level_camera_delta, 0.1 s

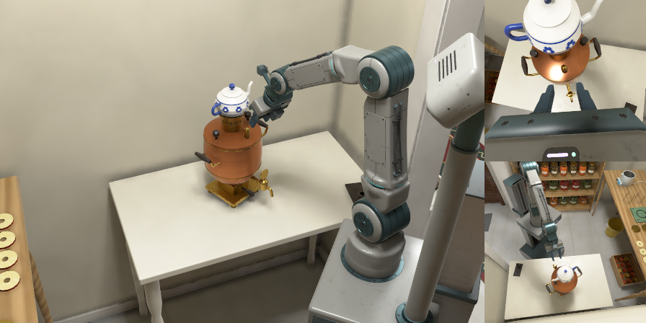R 48 990 1440, -30 86 41, 81 0 59, 40. Base. Camera 1356, 0 62 78, 100 0 0

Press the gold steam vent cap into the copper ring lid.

R514478481500500500500 B500500500
